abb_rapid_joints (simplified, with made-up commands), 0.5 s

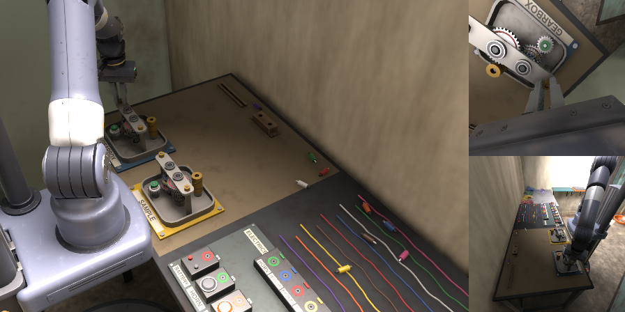R joints -61 43 84 0 53 6, 293 418 118, 0 0 -100, -82 58 0, 13. Torso joints 585. Base. Camera -48 -752 939, 40 63 -67, 85 -53 1
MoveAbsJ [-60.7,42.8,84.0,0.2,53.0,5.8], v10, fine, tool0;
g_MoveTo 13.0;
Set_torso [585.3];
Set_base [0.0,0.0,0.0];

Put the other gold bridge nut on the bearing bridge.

MoveAbsJ [-60.7,42.8,84.2,0.0,52.8,68.8], v10, fine, tool0;
g_MoveTo 0.2;
Set_base [-0.1,-0.1,0.0];
